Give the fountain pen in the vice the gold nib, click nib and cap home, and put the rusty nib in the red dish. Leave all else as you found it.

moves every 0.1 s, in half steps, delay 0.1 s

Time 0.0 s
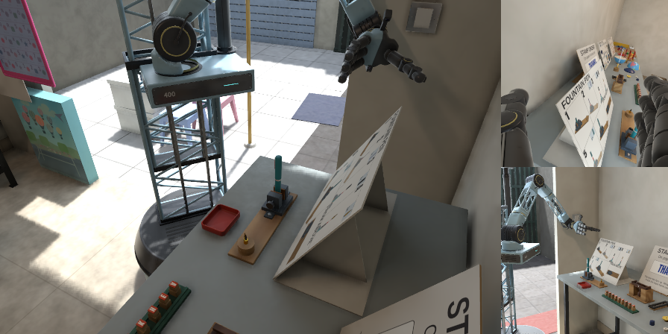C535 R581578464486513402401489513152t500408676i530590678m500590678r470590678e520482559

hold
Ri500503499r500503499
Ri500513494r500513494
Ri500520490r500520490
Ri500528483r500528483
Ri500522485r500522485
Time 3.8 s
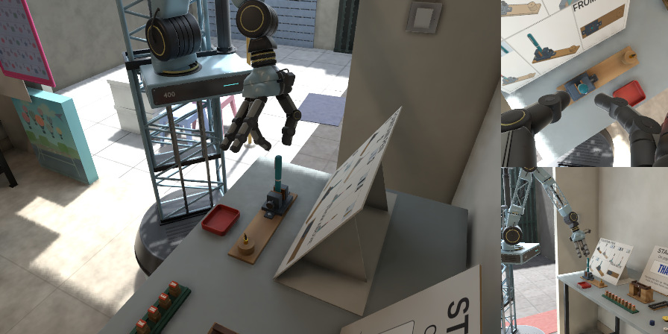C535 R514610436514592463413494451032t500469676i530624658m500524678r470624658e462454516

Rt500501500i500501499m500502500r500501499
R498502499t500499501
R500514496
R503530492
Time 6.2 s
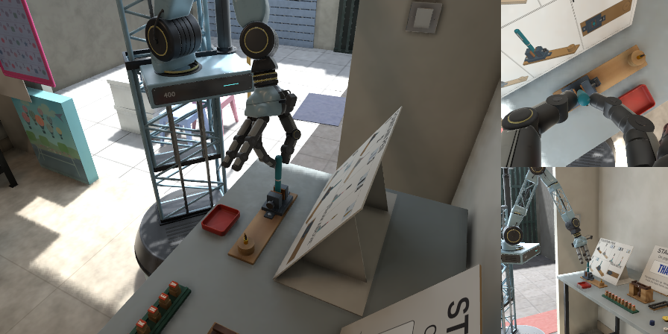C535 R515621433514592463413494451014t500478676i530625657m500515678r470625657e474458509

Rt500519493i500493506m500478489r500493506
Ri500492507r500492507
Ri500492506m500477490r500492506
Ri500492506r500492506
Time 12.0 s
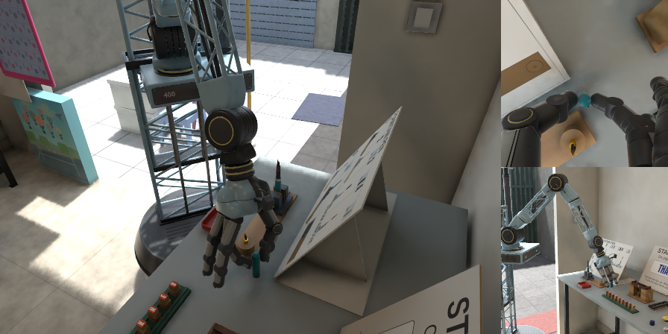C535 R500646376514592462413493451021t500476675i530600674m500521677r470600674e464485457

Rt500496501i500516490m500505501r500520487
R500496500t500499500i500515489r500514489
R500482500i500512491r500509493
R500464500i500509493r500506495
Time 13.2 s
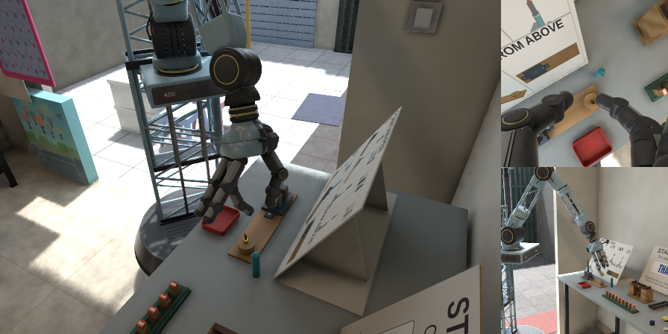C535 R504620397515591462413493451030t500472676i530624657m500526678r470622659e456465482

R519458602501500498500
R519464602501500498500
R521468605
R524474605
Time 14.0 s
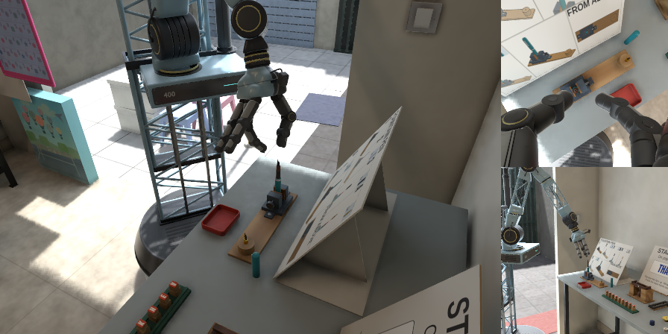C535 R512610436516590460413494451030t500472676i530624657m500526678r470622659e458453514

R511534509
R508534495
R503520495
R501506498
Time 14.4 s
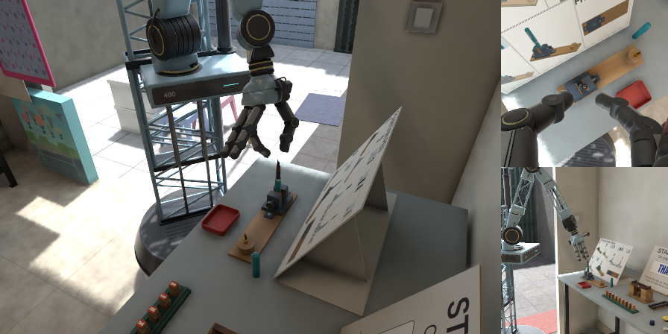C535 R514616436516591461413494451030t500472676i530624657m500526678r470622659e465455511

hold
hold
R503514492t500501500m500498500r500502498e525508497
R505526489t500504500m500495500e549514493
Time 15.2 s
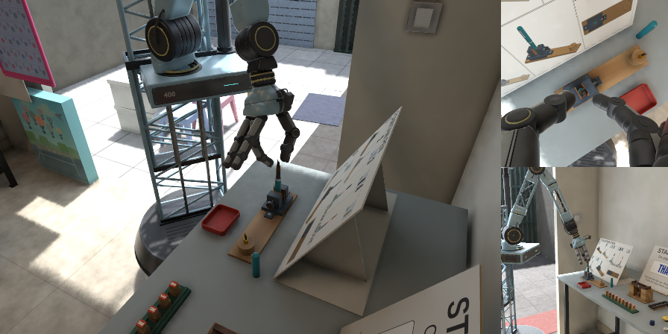C535 R515622434516591461413494451022t500475676i530624658m500521678r470621660e477459511

R504512493t500503499i500501499m500496499e555514521
R503514492t500506498i500500499m500491497r500501499e567518526
R502516489t500500501i500505496m500502501r500505496e576524529
R505512492t500499501m500504501e561522527
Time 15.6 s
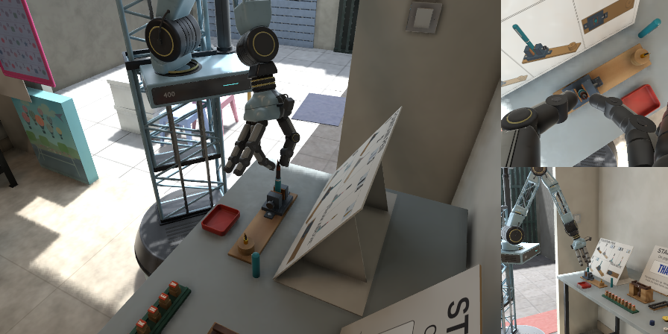C535 R515625433516591461413494451012t500480675i530619662m500515676r470620661e489462515

Ri500503497e530510516
R498498499i500504496
Ri500504496
Ri500503497
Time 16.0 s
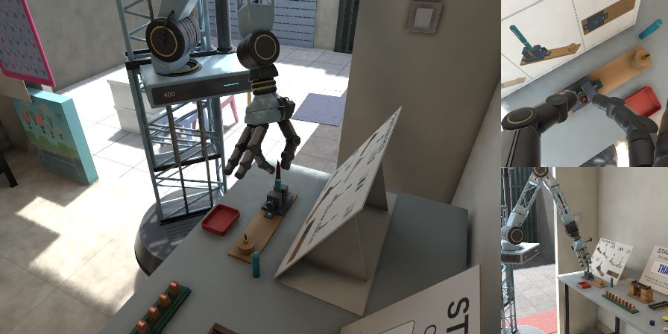C535 R516625432516591461413494451020t500478676i530620661m500521678r470623658e492464517

Rt500503500i500505496m500497500
Rt500505500m500496500
Rm500496500r500501499
Rt500505500m500496500
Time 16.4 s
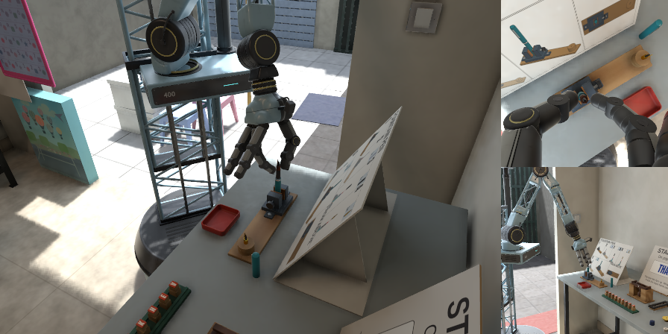C535 R516625432516591461413494451013t500481676i530623659m500517678r470623658e492464518

Rt500505500m500496500
Rt500505500m500496500r500502498
Rt500499500m500495500
Rt500505498i500501499m500493497r500502498
Rt500516493i500498501m500477489r500499501
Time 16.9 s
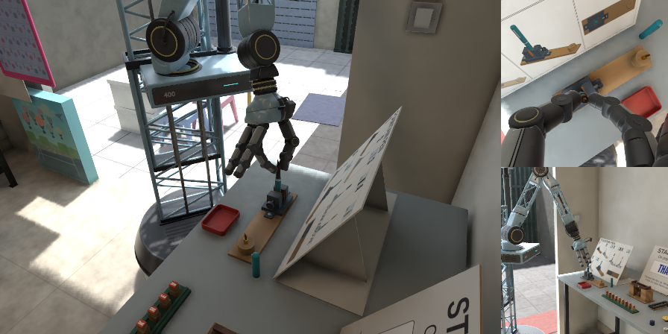C535 R516625432516591461413494451007t500483676i530623659m500514678r470622660e492464518

Rt500526486i500494505m500464478r500495504
Rt500528485i500492506m500461476r500492506
Rt500528485i500493505m500460475r500491507
R498498499t500527486i500495503r500492506
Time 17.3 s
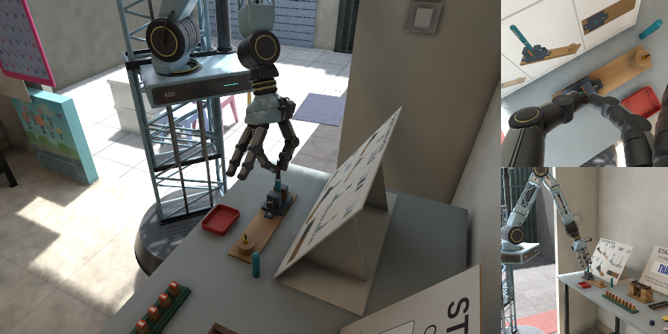C535 R516625432516591461413494451003t500486675i530610669m500512677r470615665e492464518

R497498498i500499501r500492505
R497496498
R495492497i500503498r500495503
R495492497r500493504
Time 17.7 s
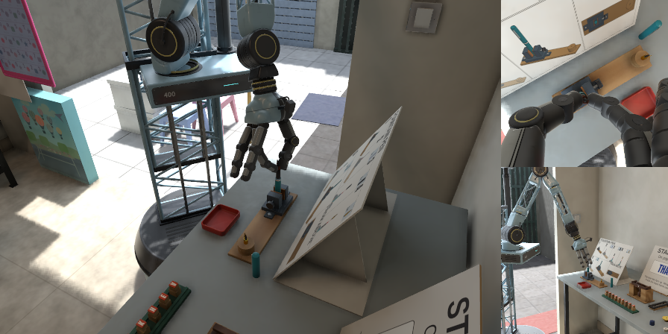C535 R515625432516591461413494451003t500486675i530608671m500512677r470606671e490463517

R497492498
R499492502
R501490503502500501500i500502499r500497501
R501492503e477492495
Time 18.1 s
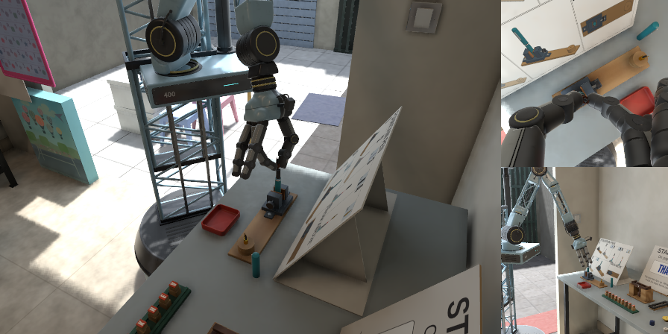C535 R515623432516591461413494451003t500486675i530606672m500513677r470600674e485461515

R500494500r500497501e493496500
Rr500496502e503500502
hold
hold
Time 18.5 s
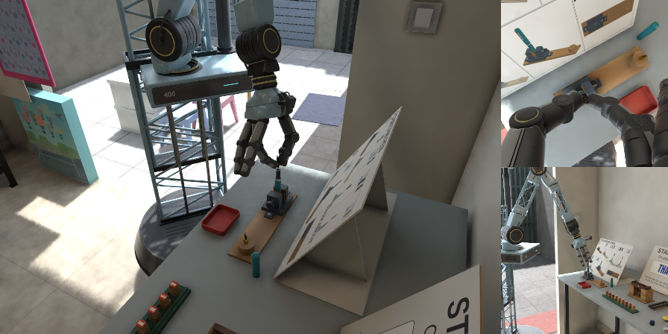C535 R515622432516591461413494451003t500486675i530608670m500513677r470596676e485461515

R497490498
R495480497
R482480491499500502500
R463490484501502503500e509502513
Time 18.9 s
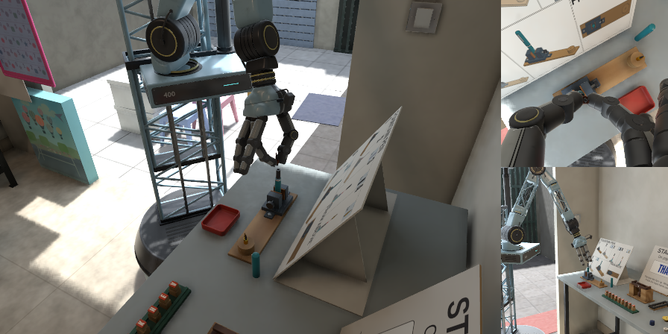C535 R514619432516591461413494451003t500486675i530608670m500513677r470595677e486460520

R442508473502504504500e504506486
R428524468503506507500e502510459
R419538463505508508500e512518444
R416546461505508508500e538532444
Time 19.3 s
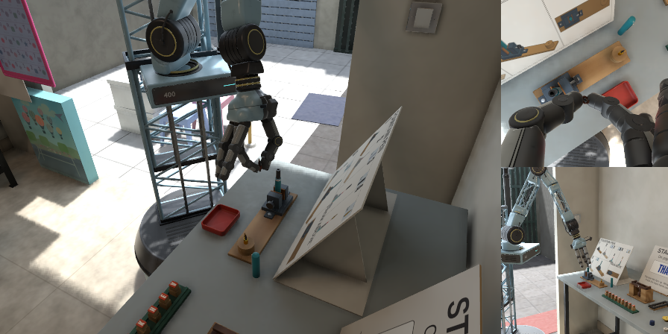C535 R500623425511592463412492454003t500486675i530608670m500513677r470595677e487462513

R418554462505506508500e548542438
R421560464505506508500
R429564470505506508500
R444564476503506507500
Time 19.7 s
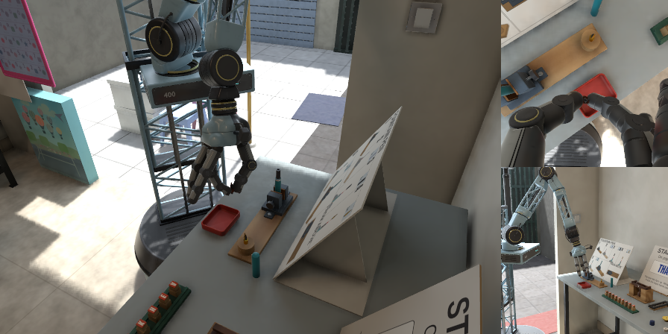C535 R483636417504594466410489458003t500486675i530608670m500513677r470595677e497472499

R465556485
R482544491
R494528498
hold
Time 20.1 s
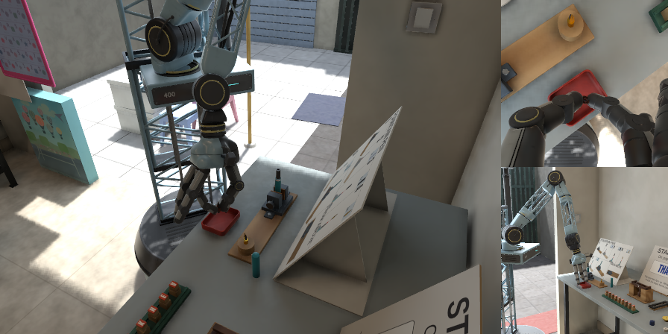C535 R478646415502594467410488459003t500486675i530608670m500513677r470595677e506482491

R500502500
hold
hold
R501504503
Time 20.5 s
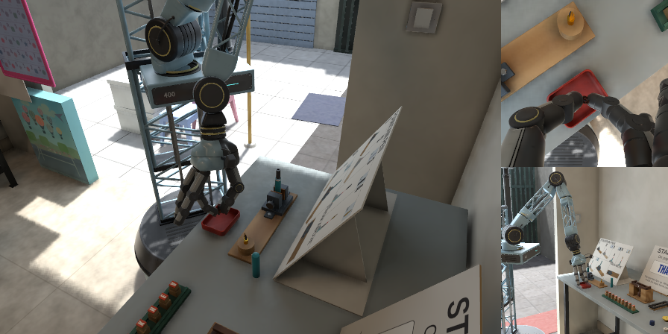C535 R478646415502594467410487459003t500486675i530608670m500513677r470595677e506482491

R498510503
R498518503
R499522502
R499522502
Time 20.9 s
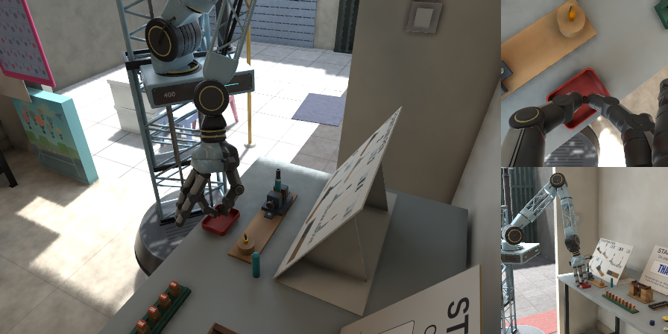C535 R478649416502594467410487459003t500486675i530608670m500513677r470595677e510486490

R500518500
R500516500
R500512500
hold
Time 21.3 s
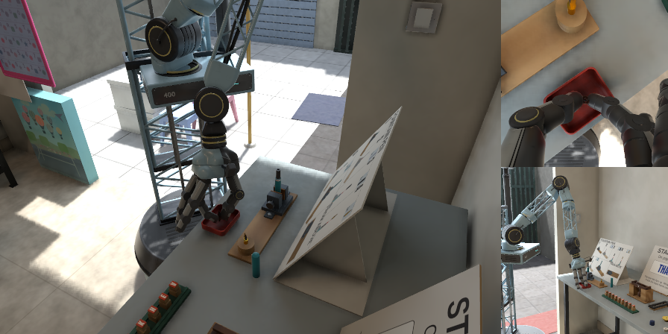C535 R478653416502594467410487459003t500486675i530608670m500513677r470595677e514490488

hold
hold
Rt500514494m500478489
R500500500498500499500t500501500m500499500
Rt500499500m500501500
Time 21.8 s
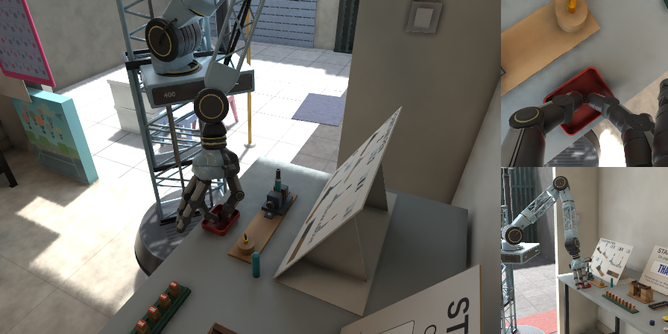C535 R478653416502594466410487459005t500486675i530608670m500514678r470595677e515490488

hold
Rt500499499m500499499
Rt500499499m500499499
Rt500496500m500502499
Rt500496500
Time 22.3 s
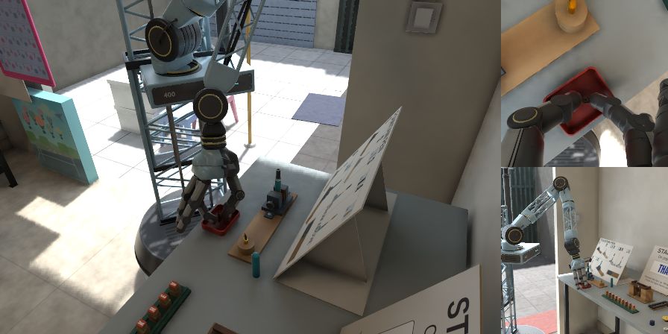C535 R478653416502594466410487459009t500484675i530608670m500516678r470595677e515491488

Rt500496500
hold
hold
hold
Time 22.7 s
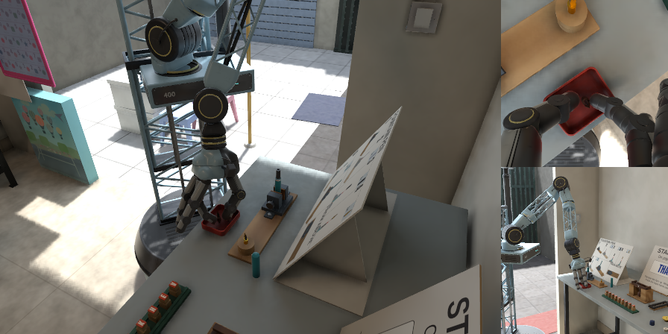C535 R478653416502594466410487459014t500481674i530608670m500517677r470595677e515491488

hold
Rt500499501
hold
R500498500t500500501
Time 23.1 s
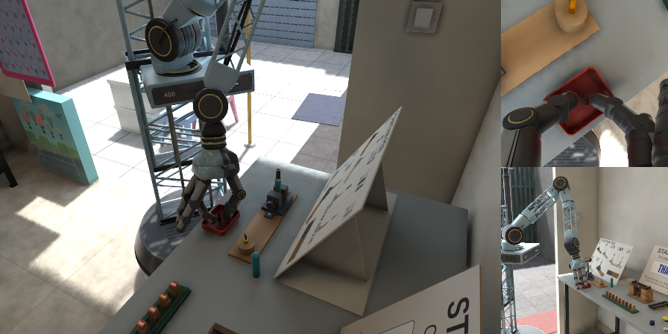C535 R478653416502594466410487459014t500480675i530608670m500517677r470595677e515491488

R500486500
R500470500500502500500i500502499r500504498
R501454498498510499500i500509493m500501501r500516491
R508448495497520498500t500499500i500512491r500522486
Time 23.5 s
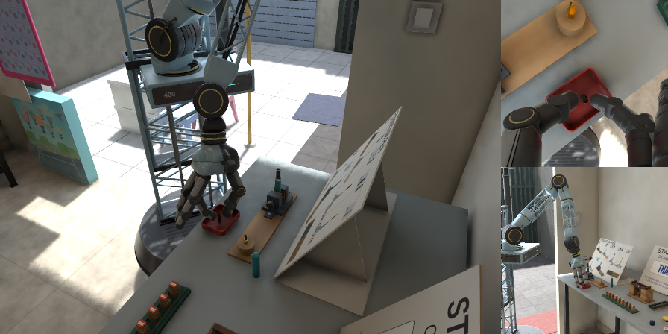C535 R478647416502594465408488462014t500480675i530610669m500518677r470600674e509484491

R517456487498526496500r500521486
R522466481498526496500i500507494r500514490
R525472476497522498500i500505496r500509493e438464494
R526476478497518498500i500506495r500505496e476482504
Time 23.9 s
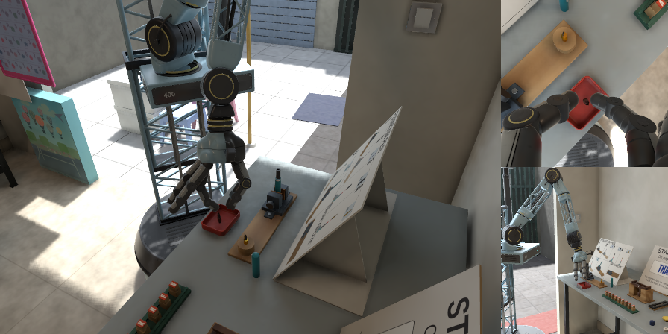C535 R482639412498593463403489479016t500479675i530619662m500519678r470621660e496474493

R521482482497514498500r500503497e523504519
R517488485498512499500e550518529
R516490486498512499500r500501499e553522531
R515488484498512499500e550520529
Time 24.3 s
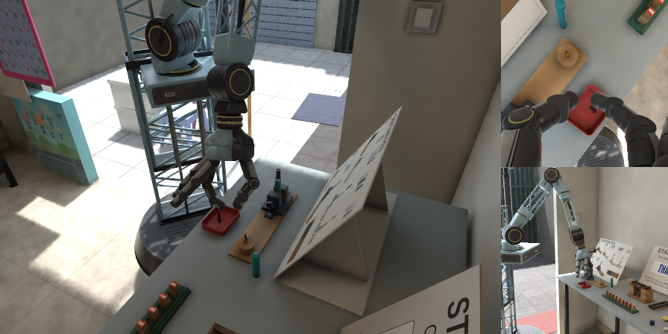C535 R486636409495592462401490488016t500479675i530624658m500519678r470624657e503476498

R522486481498516499500e553524529
R530484472497522498500e566536534
R536484461495526497500
R536492461495522497500
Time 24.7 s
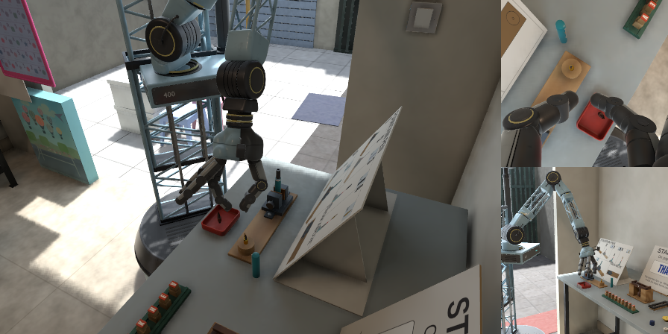C535 R492633403492592461400493503016t500479675i530624658m500519678r470624657e517484505

R530504464497514498500
R514518471498508499500
R503524481
R499518490
